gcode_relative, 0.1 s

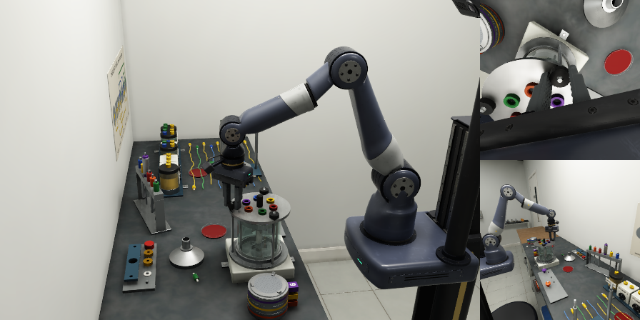R 525 -49 1065, 0 0 -100, 73 -68 0, 26. Base. Camera 673 1135 1713, -13 -91 -39, -99 14 0

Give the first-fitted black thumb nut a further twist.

G91 G1 X0.0 Y0.0 Z0.0 A0.0 B0.0 C0.0 S41.5
